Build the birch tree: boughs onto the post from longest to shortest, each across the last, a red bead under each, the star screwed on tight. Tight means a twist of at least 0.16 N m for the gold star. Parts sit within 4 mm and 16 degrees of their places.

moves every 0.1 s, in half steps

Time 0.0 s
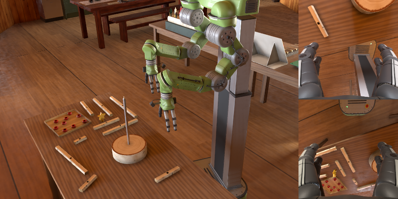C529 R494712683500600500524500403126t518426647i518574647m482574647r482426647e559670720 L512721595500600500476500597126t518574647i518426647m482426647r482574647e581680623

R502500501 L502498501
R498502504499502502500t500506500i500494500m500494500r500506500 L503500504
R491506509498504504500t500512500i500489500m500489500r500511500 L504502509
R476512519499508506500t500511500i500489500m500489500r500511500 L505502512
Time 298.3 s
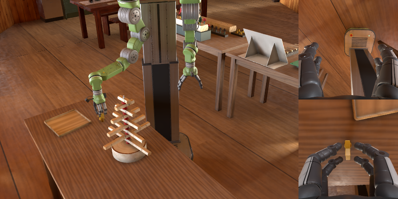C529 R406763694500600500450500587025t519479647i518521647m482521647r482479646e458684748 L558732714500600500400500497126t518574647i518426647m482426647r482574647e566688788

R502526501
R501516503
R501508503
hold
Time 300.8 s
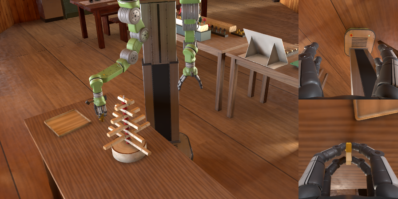C529 R406767694500600500450500587005t519491646i518512646m482511646r482490646e458685748 L558732714500600500400500497126t518574647i518426647m482426647r482574647e566688788

R500482500
R505464496500502500500e504504505 Le500498500
R511444488500506500500
R521426470500514500500
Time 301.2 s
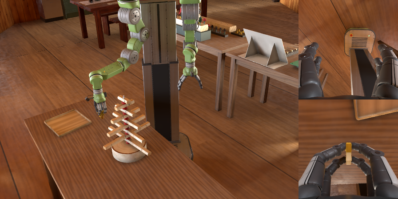C529 R407758692500600500453500588005t519491646i518512646m482511646r482490646e459685748 L558732714500600500400500496126t518574647i518426647m482426647r482574647e566688788

R530414453500522500500
R537410440503526499500
R539408437501528498500
R539410435501528498500
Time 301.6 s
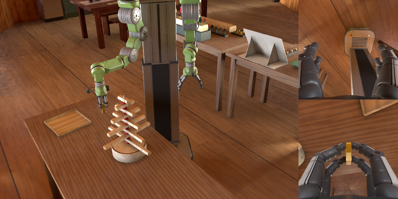C529 R414740680500600500470500595005t519491646i518512646m482511646r482490646e457681745 L558732714500600500400500497126t518574647i518426647m482426647r482574647e566688789

R541410436501528498500
R541408436501528498500
R540408438500530500500
R539406437500528500500
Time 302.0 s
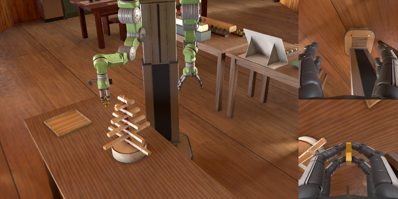C529 R422721667499600500490500599005t519491646i518512646m482511646r482490646e455675736 L558732714500600500400500497126t518574647i518426647m482426647r482574647e566688789

R539408437500528500500
R540410438499528497500
R540410438499528497500
R540408438500528500500
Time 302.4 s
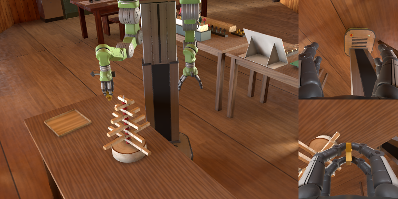C529 R430703654500600500510500600005t519491646i518512646m482511646r482490646e454665725 L558732714500600500400500497126t518574647i518426647m482426647r482574647e566688789

R540408438500528500500
R540410438498528499500
R541412436498528499500
R545416433500530500500e508424438
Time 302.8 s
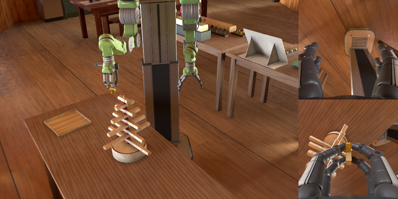C529 R439685640500600500530500595005t519491646i518512646m482511646r482490646e454651712 L558732714500600500400500496126t518574647i518426647m482426647r482574647e566688789

R548420428500532500500e512416436 Le499494502
R550430424498532499500e514426432 Le500500500
R552442419498532499500
R556454412497532501500
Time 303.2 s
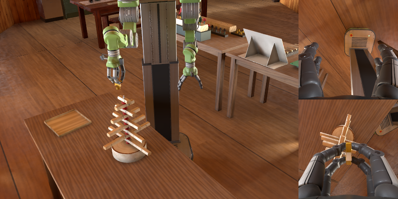C529 R449671623500600501551499586005t519491646i518512646m482511646r482490646e457636697 L558732714500600500400500496126t518574647i518426647m482426647r482574647e566688789

R558470409497534501500e523468415
R554488411497532501500e524474422
R549504422496526500500e522480434
R539512439496520500500e518492450 Le500498500
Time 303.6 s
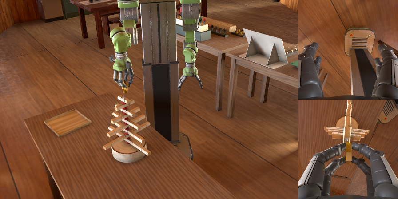C529 R460670606500600502568499574005t519491646i518512646m482511646r482490646e462628681 L558732714500600500400500497126t518574647i518426647m482426647r482574647e566688789

R525512461496514500500
R512508482
R503506495
hold
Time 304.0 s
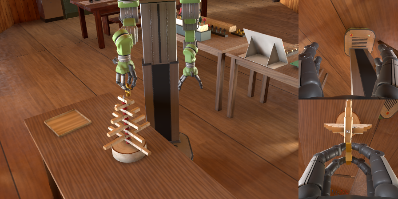C529 R463671601500600500571500570005t519491646i518512646m482511646r482490646e463628676 L558732714500600500400500497126t518574647i518426647m482426647r482574647e566688789

R498502504498500499500
hold
R497500505
R493498510500498500500
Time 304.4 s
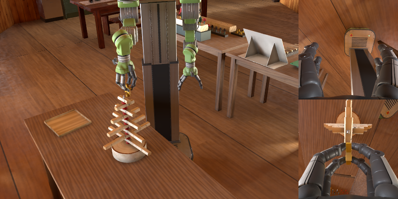C529 R462671602500600500571500570005t519491646i518512646m482511646r482490646e463628676 L558732714500600500400500496126t518574647i518426647m482426647r482574647e566688789

R483500518500494500500
R473502529500490500500
R471504532500490500500
R475504530500492500500
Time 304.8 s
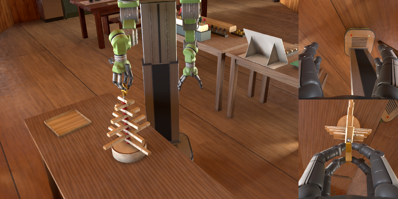C529 R457672607500600500567500575005t519491646i518512646m482511646r482490646e461631680 L558732714500600500400500496126t518574647i518426647m482426647r482574647e566688789

R484506521
R492510511500498500500
R498510504
R502510501
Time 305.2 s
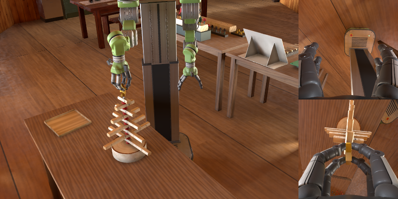C529 R456674608500600499565500576005t519491646i518512646m482511646r482490646e460634683 L558732714500600500400500496126t518574647i518426647m482426647r482574647e566688789

R502506501
R503506504
hold
hold
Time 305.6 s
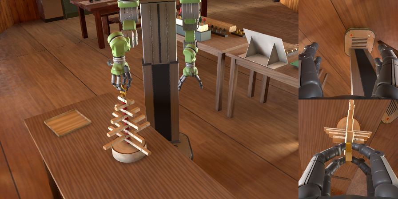C529 R456675608500600500565500576005t519491646i518512646m482511646r482490646e460634682 L558732714500600500400500496126t518574647i518426647m482426647r482574647e566688789

hold
hold
hold
R500496504
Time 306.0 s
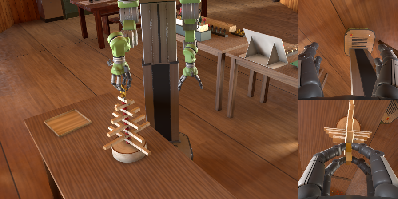C529 R456675608500600500565500576005t519491646i518512646m482511646r482490646e460634683 L558732714500600500400500497126t518574647i518426647m482426647r482574647e566688789

hold
R500498504
hold
R500498504
hold
R500500504
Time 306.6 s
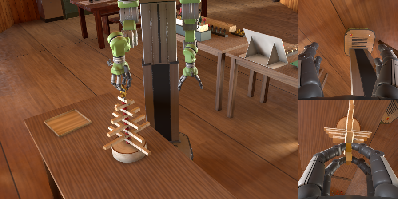C529 R456675608500600500565500576005t519491646i518512646m482511646r482490646e460635683 L558732714500600500400500496126t518574647i518426647m482426647r482574647e566688789

R502504505
R503504504
R501504503502504501500
R500502504502522501500
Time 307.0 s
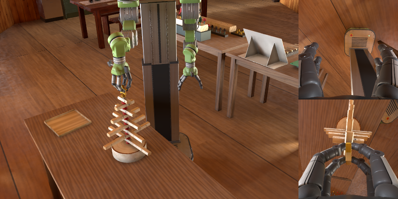C529 R456676608500600500567500574005t519490646i518512646m482511646r482489646e460635683 L558732714500600500400500496126t518574647i518426647m482426647r482574647e566688789

R501502507500546500500e500506500
R502502505500576500500e500504500
R502502505500598500500e500502500
R500502504500608500500t500522488i499466480m499467480r499532481e501502498
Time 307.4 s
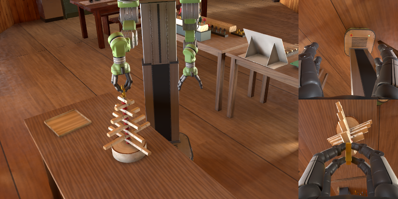C529 R456676608500600499596500527005t519490646i518512646m482511646r482490646e460635683 L558732714500600500400500497126t518574647i518426647m482426647r482574647e566687789

R500502504500610500500e501502498
R500502504502610501500e501500498
R500502504502610501500e501500498
R500502504500610500500e500502500
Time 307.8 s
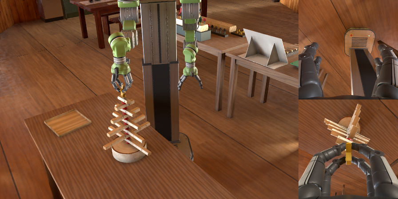C529 R456676609500600500587500451005t519490646i518512646m482511646r482490646e460635683 L558732714500600500400500496126t518574647i518426647m482426647r482574647e566687789

R500502504500610500500e500502500
R500502504500610500500e498502499
R498502504500610500500e498502499
R498502504500608500500e498502499
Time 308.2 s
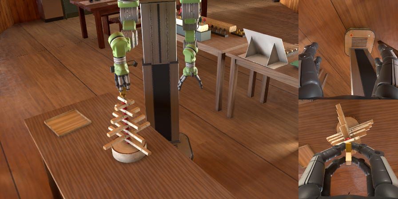C529 R456676609500600500529500404005t519490646i518512646m482511646r482490646e460635683 L558732714500600500400500496126t518574647i518426647m482426647r482574647e566688789

R498502504500608500500e498500499
R498502504500610500500
R497502505500610500500
R497502505500608500500i499466480m499467479r499532481
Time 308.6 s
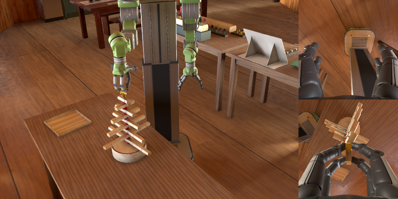C529 R456676608500600500454500411005t519490646i518512646m482511646r482490646e460637682 L558732714500600500400500496126t518574647i518426647m482426647r482574647e566687789

R497502505500604500500
R497500505500586500500
R497500505500564500500
R497502505500536500500
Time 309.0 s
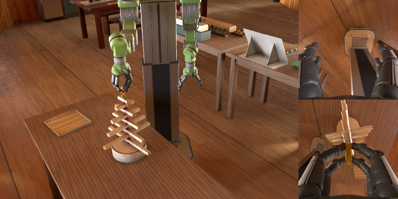C529 R456676608500600500414500449005t519490646i518512646m482511646r482490646e460640681 L558732714500600500400500496126t518574647i518426647m482426647r482574647e566687789

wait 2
Rt500517492i499474487m499474486r499525487
R497500505t500506498i500490497m500490497r500509497
Rt500499500i500501500m500501500r500499500
Rt500499500
Rt500499499i500501499m500501499r500499499
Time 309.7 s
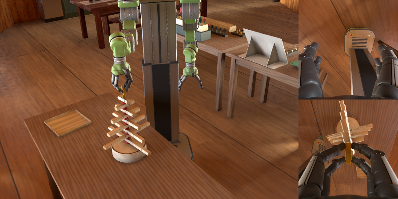C529 R456676608500600500413500451010t519488647i518514647m482513646r482487646e460641681 L558732714500600500400500497126t518574647i518426647m482426647r482574647e566687789

Rt500498499i500502499m500502499r500499499
Rt500494500i500505500m500505500r500495500
Rt500493500i500506500m500506500r500493500
Ri500504501m500504501r500494501
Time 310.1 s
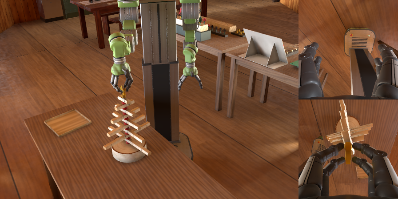C529 R456676609500600500413500451019t519483646i518518646m482517646r482483646e460641681 L558732714500600500400500497126t518574647i518426647m482426647r482574647e566687789

Rm500502501r500497501
R501494503
R501478503
R500464504500496500500t500500501
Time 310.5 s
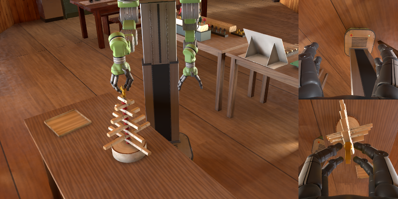C529 R456675609500600500413500451023t519480646i518520647m482519647r482480647e460640681 L558732714500600500400500497126t518574647i518426647m482426647r482574647e566687789

R500470504500476500500e499464502 Le499502497
R500488504500450500500
R501498503500420500500
R501500503500398500500
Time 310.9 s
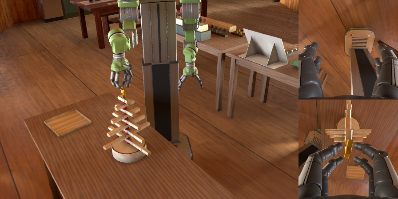C529 R456671609500600500434500425023t519480647i518520647m482519647r482480647e460634682 L558732714500600500400500496126t518574647i518426647m482426647r482574647e566688789

R501498503500388500500
R501498503500386500500
R501498503500386500500e500470504 Le499502497
R501498503500386500500e501480503
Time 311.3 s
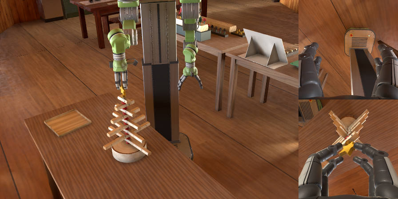C529 R456671609500600500508500400023t519480647i518520647m482519647r482480647e460630683 L558732714500600500400500496126t518574647i518426647m482426647r482574647e566688789

R501496503500386500500
R501498503500386500500e499496497
R501498503500386500500e499502497
R500500504500386500500e499504497
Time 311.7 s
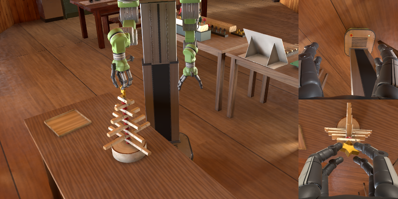C529 R456671609500600500579500438023t519480647i518520647m482519647r482480647e460629683 L558732714500600500400500497126t518574647i518426647m482426647r482574647e566688789

R498498504500386500500e499500497
R499498502500386500500e499500497
R501498503500386500500
R501498503500384500500e501498498
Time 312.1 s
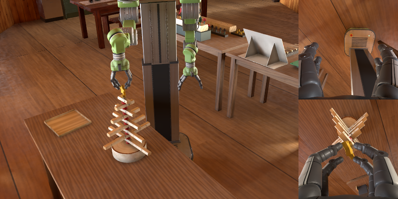C529 R456671609500600500599500515023t519480647i518520647m482519647r482480647e460628683 L558732714500600500400500497126t518574647i518426647m482426647r482574647e566688789

R501498503500384500500e501504498 Le500496500
R501498503500386500500e499508497
R501498503500386500500
R500500504500386500500e500502500
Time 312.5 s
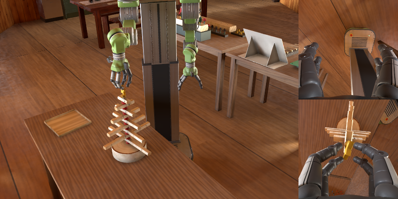C529 R456671609500600500557500582023t519480647i518520647m482519647r482480647e460628683 L558732714500600500400500496126t518574647i518426647m482426647r482574647e566688789

R501498503498384499500e500504500
R501498503500384500500e500504500
R501498503500386500500e501498498
R501498503500386500500e500500500
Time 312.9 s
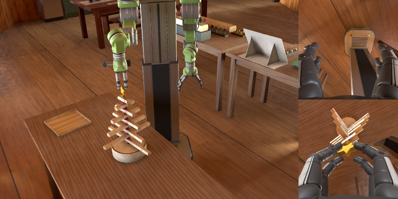C529 R456671609500600500479500598023t519480647i518520647m482519647r482480647e460628683 L558732714500600500400500497126t518574647i518426647m482426647r482574647e566688789

R500498504498384499500e500502500
R498498504498384499500e500502500
R499498502500386500500e500500500
R501498503500386500500e501498498
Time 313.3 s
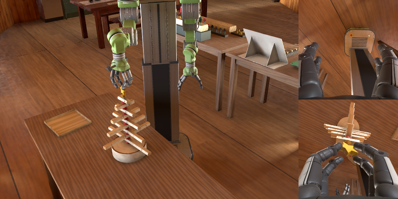C529 R456671609500600500414500551023t519480647i518520647m482519647r482480647e460628683 L558732714500600500400500497126t518574647i518426647m482426647r482574647e566688789

R501498503500386500500
R501500503500390500500e500494500
R501498503498410499500
R501500503498436499500
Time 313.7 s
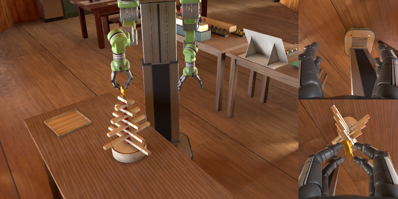C529 R456671609500600500402500479023t519480647i518520647m482519647r482480647e460627684 L558732714500600500400500497126t518574647i518426647m482426647r482574647e566688789

R498508504500464500500
R500518504
R500520504
R501516503
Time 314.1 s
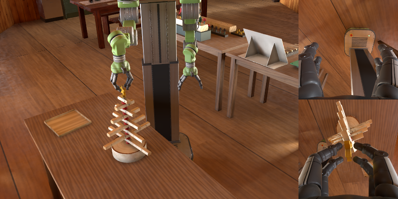C529 R456674609500600500407500463023t519480647i518520647m482519647r482480647e460628684 L558732714500600500400500497126t518574647i518426647m482426647r482574647e566688789

hold
R501502503
hold
hold
Rt500504500i500497500m500497500r500503500
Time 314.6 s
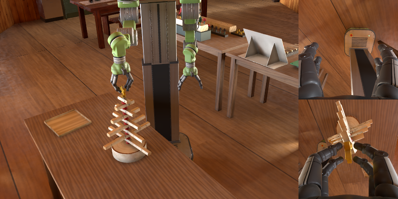C529 R456676609500600500407500464023t519480647i518520647m482519647r482480647e460629684 L558732714500600500400500497126t518574647i518426647m482426647r482574647e566688789

Rt500506500i500495500m500495500r500505500
Rt500506500i500495500m500495500r500505500
Rt500506500i500495500m500495500r500505500
Rt500501500i500495500m500499500r500505500
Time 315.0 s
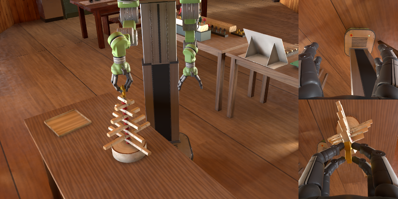C529 R456676609500600500407500464012t519486647i518514647m482515647r482486647e460629684 L558732714500600500400500496126t518574647i518426647m482426647r482574647e566688789

Ri500495500r500505500
Ri500494500r500506500
Ri500499499r500506499
Rt500511495i500487494m500486494r500513494
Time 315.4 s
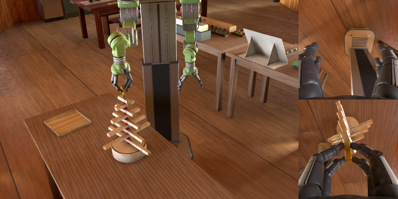C529 R456676609500600500407500464010t519486647i518512647m482515647r482490647e460629684 L558732714500600500400500497126t518574647i518426647m482426647r482574647e566688789

Rt500520490i500475486m500473486r500524486
R499498502500504500500t500526486i500466478m500464479r500533478
R499496502500524500500i500466479r500532479
R499496502500550500500
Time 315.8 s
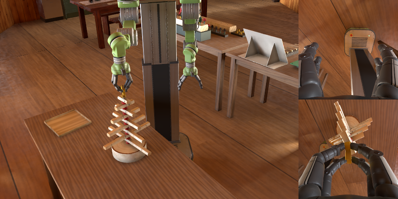C529 R456676609500600501403500474006t519488646i518510646m482513646r482491646e460630684 L558732714500600500400500496126t518574647i518426647m482426647r482574647e566688789

R499496502499580502500i500467480m500467481
R499496502499602502500
R498496504500614500500
R498496504500616500500e498512495
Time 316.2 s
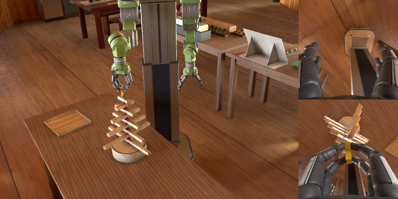C529 R457676609500600500410500544006t519488646i518510646m482513646r482491646e460634683 L558732714500600500400500496126t518574647i518426647m482426647r482574647e566688789

R496496503500616500500e499502497
R496496503499616502500e501498498
R495496504499616502500e501498498
R497496505500614500500
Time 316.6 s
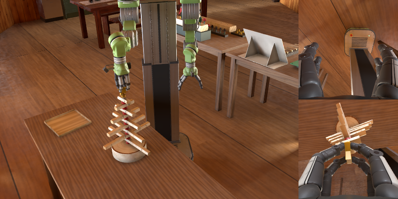C529 R457676609500600500471500596006t519488646i518510646m482513646r482491646e460635683 L558732714500600500400500496126t518574647i518426647m482426647r482574647e566688789

R495496504500614500500e499500497
R497496505500616500500e499496497
R497496505500616500500e501494498
R497496505500616500500e499498497
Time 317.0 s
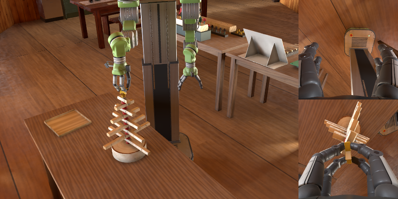C529 R456676608500600500550500587006t519488646i518510646m482513646r482491646e460635683 L558732714500600500400500496126t518574647i518426647m482426647r482574647e566688789

R497496505500616500500e500498496
R499496506502616501500e500498496
R500496504502616501500e500496496
R500496504500616500500e499496497
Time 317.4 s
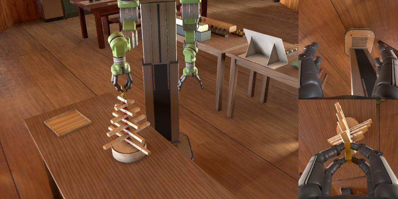C529 R456676608500600500597500522006t519489646i518510646m482513646r482491646e460635683 L558732714500600500400500497126t518574647i518426647m482426647r482574647e566688789

R499496506500616500500e500496500
R499496506500616500500e499496497
R501496507500616500500e499498497
R502496505500616500500e499498497
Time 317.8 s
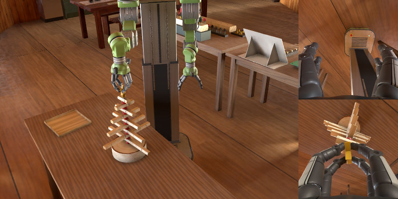C529 R456676608500600500583500444006t519489646i518510646m482513646r482491646e460635683 L558732714500600500400500497126t518574647i518426647m482426647r482574647e566688789

R502496505500614500500e499496497
R502496505500614500500
R503496506500616500500e499502497
R502496505500616500500e499496497
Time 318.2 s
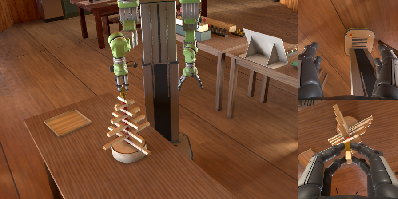C529 R456676608499600500515500401006t519489646i518510646m482513646r482491646e460636683 L558732714500600500400500497126t518574647i518426647m482426647r482574647e566688789

R503494506500614500500e500494500
R503494506500614500500e499504497
R503494504498614499500
R503494504498610499500t500523488
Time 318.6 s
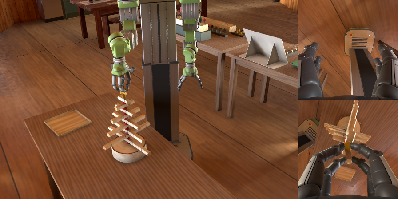C529 R456676609500600500439500420006t519489646i518510646m482513646r482491646e460637682 L558732714500600500400500497126t518574647i518426647m482426647r482574647e566688789

R503494504500592500500
R501494503500566500500
R501494503500536500500
hold
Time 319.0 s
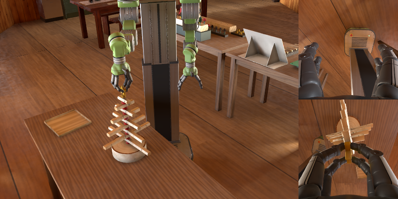C529 R456676609500600500413500451006t519489646i518510646m482513646r482491646e460640681 L558732714500600500400500496126t518574647i518426647m482426647r482574647e566688789

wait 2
Rt500512494i500482491m500482492r500518491
Rt500499500i500499500m500499500r500501500
Ri500501500m500501500r500499500
Rt500499500i500501500m500502500r500499500
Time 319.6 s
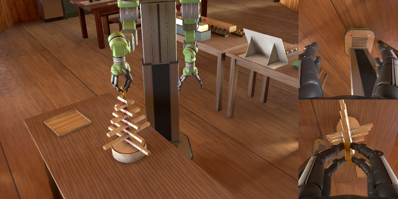C529 R456676609500600500413500451009t519486647i518512647m482514647r482489647e460639681 L558732714500600500400500497126t518574647i518426647m482426647r482574647e566688789

Rt500499499i500502499m500502499r500499499
Rt500498499i500502499m500502499r500499499
Rt500494500i500507500m500505500r500492500
Rt500495500
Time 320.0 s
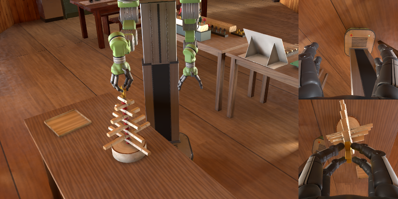C529 R456675609500600500413500451015t519483646i518515646m482517646r482486646e460639681 L558732714500600500400500496126t518574647i518426647m482426647r482574647e566688789

Rt500497501m500502501
Rr500498500
R500488504
R500468504
